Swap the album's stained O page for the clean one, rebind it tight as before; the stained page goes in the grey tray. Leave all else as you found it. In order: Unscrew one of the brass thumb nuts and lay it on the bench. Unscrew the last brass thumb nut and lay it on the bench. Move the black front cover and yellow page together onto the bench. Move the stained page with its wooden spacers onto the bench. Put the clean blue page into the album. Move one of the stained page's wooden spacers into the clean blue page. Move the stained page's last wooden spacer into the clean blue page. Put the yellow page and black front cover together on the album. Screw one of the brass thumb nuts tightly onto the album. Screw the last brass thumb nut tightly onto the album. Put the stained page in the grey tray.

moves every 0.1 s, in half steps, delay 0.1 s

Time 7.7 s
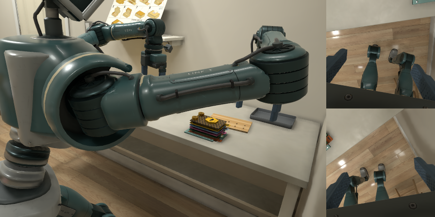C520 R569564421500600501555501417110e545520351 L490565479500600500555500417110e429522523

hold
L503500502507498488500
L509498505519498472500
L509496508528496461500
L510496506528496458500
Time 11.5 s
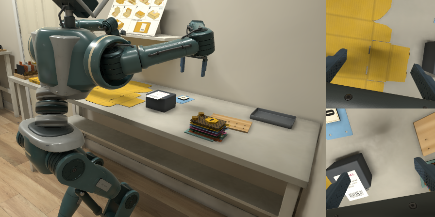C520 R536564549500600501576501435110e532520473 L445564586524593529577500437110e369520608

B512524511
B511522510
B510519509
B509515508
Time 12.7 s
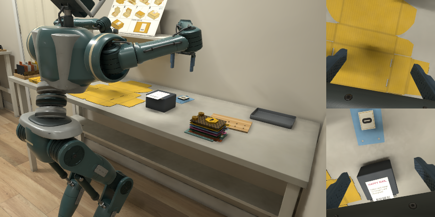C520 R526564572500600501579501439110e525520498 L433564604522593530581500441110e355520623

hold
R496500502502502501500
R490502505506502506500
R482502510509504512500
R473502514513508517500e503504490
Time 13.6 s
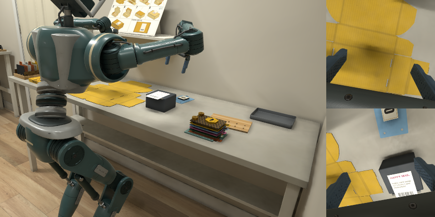C520 R515564578479596517569527433110e526522495 L433564604522593530581500441110e355520623

R437470530525526548500e508514472
R438456533523530554500e508516472
R441442532522534560500e507516469
R446428531521538569500e507520465
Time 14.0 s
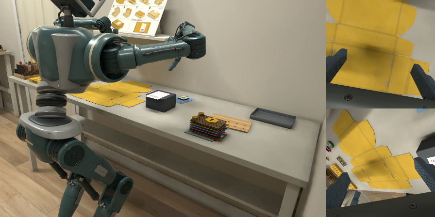C520 R502556585452578541537560429110e528525490 L433564604522593530581500441110e355520623

R458412526518540574500e506520459
R474400524514544581500e504516458
R496370526517550588500e504518455
R529336525518556593500e502514447
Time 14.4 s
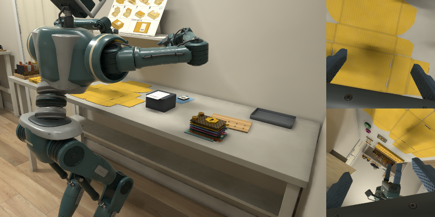C520 R491544588433542561477566429102e529529482 L433564604522593530581500441110e355521623

R498498499500500500500
hold
R501498505505500499494
R503498507507500497500
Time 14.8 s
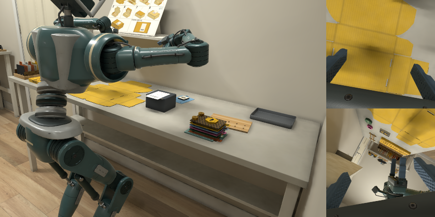C520 R490544587432541561473563427108e530530480 L433564604522593530581500441110e355520623

hold
R500502496502498497509
R506502478
R512504458
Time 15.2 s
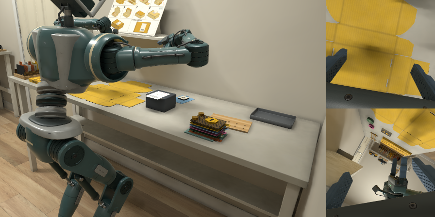C520 R490544587432540561474565429108e530531480 L433564604522593530581500441110e355520623

R518506436500500500500
R521510419
R522510413
R522510413
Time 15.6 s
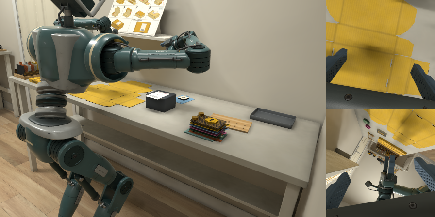C520 R494545572433540562474565429110e529533467 L433564604522593530581500441110e355521623

R522510413
R522510413
R522508413
R521508419
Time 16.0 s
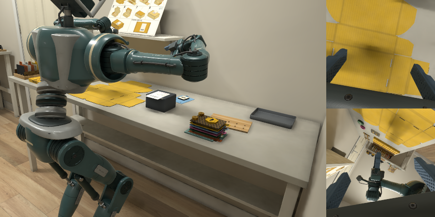C520 R499547553433540562474566429110e524536449 L433564604522593530581500441110e355521623

R518506436
R513504456
R505504480
R500502496
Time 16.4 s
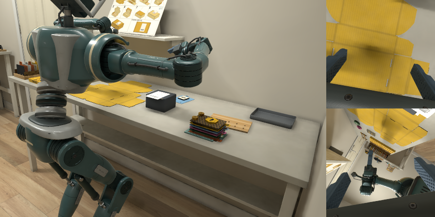C520 R503549540433541562474565429110e518538437 L433564604522593530581500441110e355521623

hold
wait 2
R501496503501502503500
R499488506500506507500
R498480511502510513500
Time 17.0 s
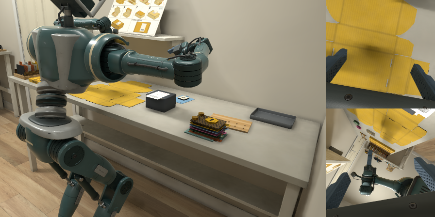C520 R503548540433540562473565429110e518538436 L433564604522593530581500441110e355521623

R501468517504514521500
R504458521505518531500
R507448523505522538500
R513438524503526544500
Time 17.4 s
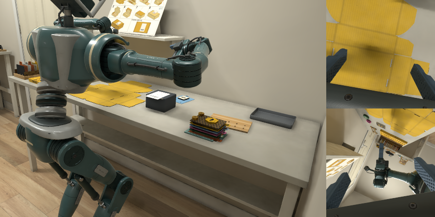C520 R503542544434528570456561434110e517538435 L433564604522593530581500441110e355520623

R521432527503530553500
R531428526502534562500
R545426523501534568500
R559430519500534577500
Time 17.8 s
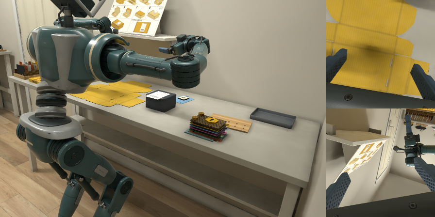C520 R508527550446501584422537449110e515538433 L433564604522593530581500441110e355521623

R572438516497536585500
R582450508496536591500
R588466502495534597500e486492484 Le498500499
R593486498493534601500e488490486
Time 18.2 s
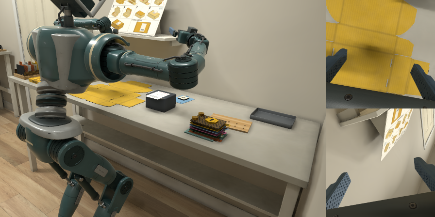C520 R523513553477478595406478472110e513538431 L433564604522593530581500441110e355521623

R593512493491534607500e487490487
R584532485490532609500e485486486
R574558479486532611500
R555578475485534613500
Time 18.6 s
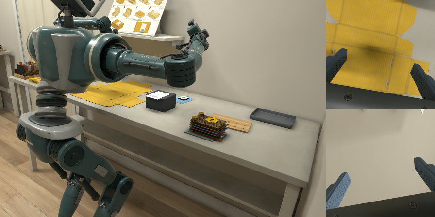C520 R542515551519484597448415496110e511536427 L433564604522593530581500441110e355520623

R533596469484534612500
R512608461478534609500e487484490
R498614450474538604500e487478490
R487612436471542594500
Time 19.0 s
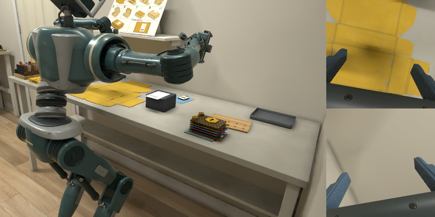C520 R550535544541524588532406511110e508532425 L433564604522593530581500441110e355520623

R488604420470546585500
R490596409467550574500
R491584399466552564500
R490570393467552555500e486492489
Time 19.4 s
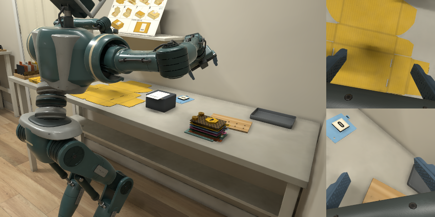C520 R548558528537569563586449505110e505528422 L433564604522593530581500441110e355521623

R485558395467552550500e489498491
R480544401470550542500e489498491
R476534408470546538500e489496491
R473524418473540533500e489496491
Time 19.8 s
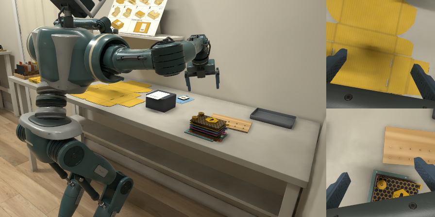C520 R544572505524592531596483476110e501526420 L433564604522593530581500441110e355520623

R474518428476534528500e491496495
R476510439479530523500e491496495
R477506449481524519500e493496496
R481504462486518515500e497498498
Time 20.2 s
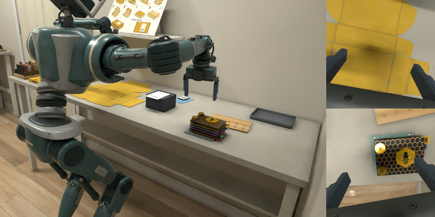C520 R539576488508599509588497452110e499525418 L433564604522593530581500441110e355520623

R488502474489514510500e498498499
R493502484494508506500e498500499
R497500493
hold
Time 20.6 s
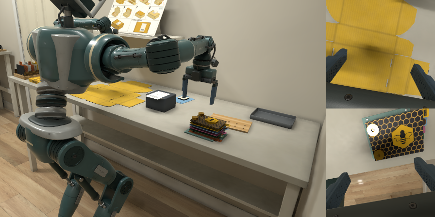C520 R535576482500600500582500443110e498525417 L433564604522593530581500441110e355521623

R500500500
hold
R500500500500502500460
R498502503499530502460
R497506505497564501460
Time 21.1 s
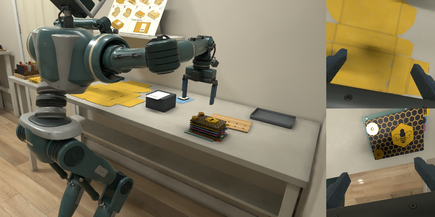C520 R535576482500600500582500443109e498525417 L433564604522593530581500441110e355520623

R499510506498584499460
R498512503500596500460
R500512500500602500460
R500512500498604499466e500496500
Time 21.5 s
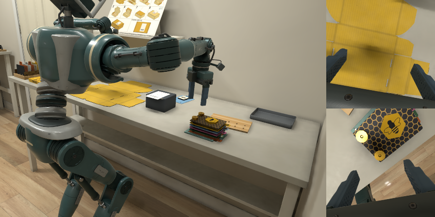C520 R535578483500600500536500407073e498523418 L433564604522593530581500441110e355520623

R499512502498604499500e500498500
R499512502500602500500e499492502
R500510500500604500500e499492502
R500510500500604500500e499494502
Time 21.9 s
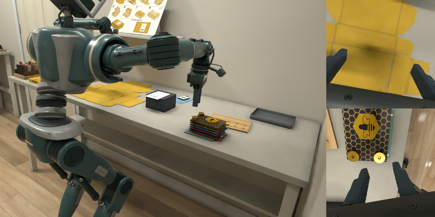C520 R535581483500600499459499409039e498522418 L433564604522593530581500441110e355521623

R498514499498602499500e499494502
R500514500498602499500
R500512500500594500500
R500510500500584500500
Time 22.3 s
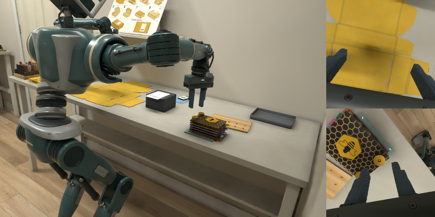C520 R535583483500600499407500464039e498520419 L433564604522593530581500441110e355521623

R498508499500552500500
R500502500500520500500
R500500500
hold
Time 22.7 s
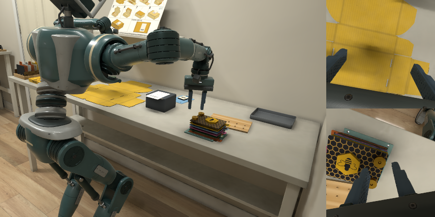C520 R535585483499600500400499505039e498519419 L433564604522593530581500441110e355521623

R500502500500500500497
R501514503500508500500
R502530504500518500500
R502542504500514500500
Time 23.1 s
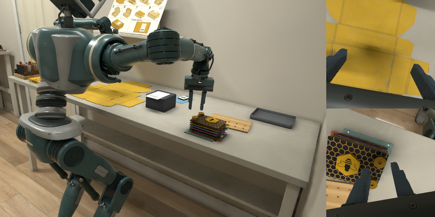C520 R535586483499600500400499508036e498519420 L433564604522593530581500441110e355521623

R502544501
R500536500
R500524500498498499483
R500512500501460498500
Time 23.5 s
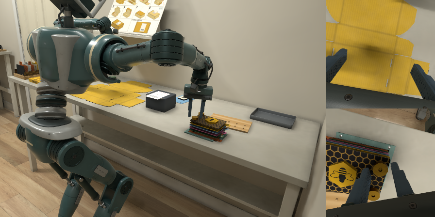C520 R535595484499600500401499514036e501520421 L433564604522593530581500441110e355521623

R500504500503412499500
R500500500500388500500e500510496
R500500500500384500500
R502500501502382501500
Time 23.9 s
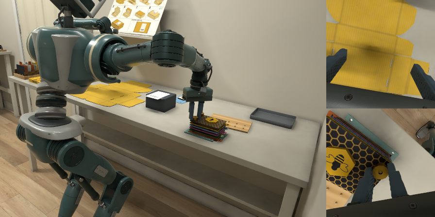C520 R535597484500600500408500461025e501521421 L433564604522593530581500441110e355520623

R502500501502382501490
R502500501502382501500
R502500501502382501500
R502500501503382499500e498506496
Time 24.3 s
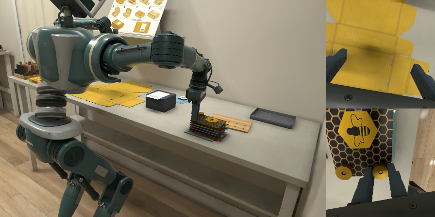C520 R535597484499600499473499404024e501522421 L433564604522593530581500441110e355520623

R502500501503382499500
R502500501502382501500
R502500501500382500500
R502500501502382501500
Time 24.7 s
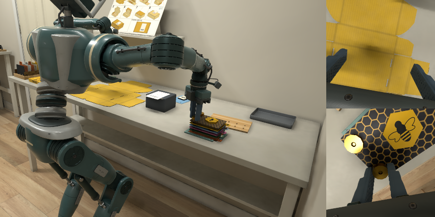C520 R535597484500600500558500419024e501523420 L433564604522593530581500441110e355520623

R502500501502382501500e501508498
R500500500502382501500
R500500500502382501500
R500500500502382501500
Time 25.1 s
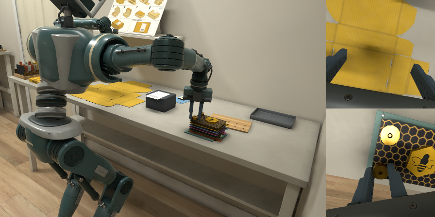C520 R535596484500600500600500495024e501524420 L433564604522593530581500441110e355520623

R500500500500384500500
R500500500500384500500e501510498
R500500500502382501500
R500500500502380501500
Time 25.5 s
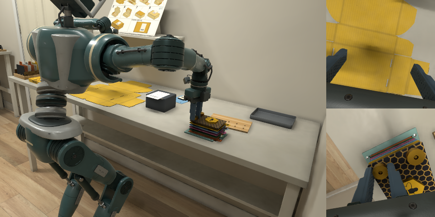C520 R535596484500600499567500574024e501524420 L433564604522593530581500441110e355520623

R500500500502384501500
R500500500502384501500
R500500500502380501500
R500500500502382501500
